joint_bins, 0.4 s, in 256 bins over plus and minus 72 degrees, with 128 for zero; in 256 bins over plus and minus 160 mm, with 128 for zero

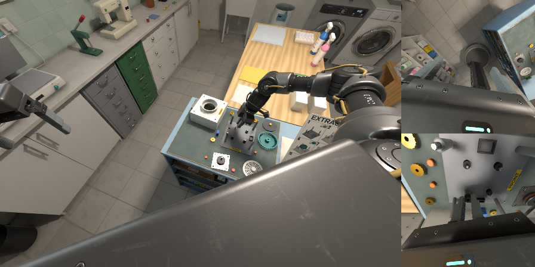R joints 68 56 -96 92 -57 -6 55, 488 -389 80, 8 19 -98, -92 40 0, 15. L joints -47 137 72 128 -81 32 172, 411 280 453, 0 0 -100, 0 -100 0, 110. Torso joints 941. Base. Head -20 58. Camera 115 -24 742, 50 -18 -85, -34 -94 0

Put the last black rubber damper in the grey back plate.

127 126 128 126 130 125 137 1 128 128 128 128 128 128 128 255 128 128 128 128 128 128
